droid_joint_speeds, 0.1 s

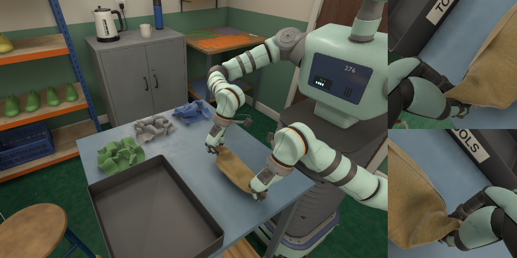R joints 63 40 -49 103 86 -114 100, 514 -106 44, -29 0 -96, 96 0 -29, 0, tips 11 32 105, 18 43 106, 2 41 105. L joints 54 30 -33 102 82 -126 92, 516 104 46, -29 0 -96, -95 7 29, 0, tips 13 -30 106, 18 -43 106, 3 -41 106. Torso joints 202. Base. Camera 881 332 576, -42 -68 -60, -85 53 -1

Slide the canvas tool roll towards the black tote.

[0.20, -0.20, 0.06, -0.71, 0.07, 0.14, -0.48, 1.00, 0.000, 0.000, 0.000, 0.000, 0.000, 0.000, 0.000, 0.000, 0.000, 0.30, -0.16, 0.06, -0.75, -0.03, 0.21, -0.46, 1.00, 0.000, 0.000, 0.000, 0.000, 0.000, 0.000, 0.000, 0.000, 0.000, 0.000, 0.000, 0.000, 0.00]
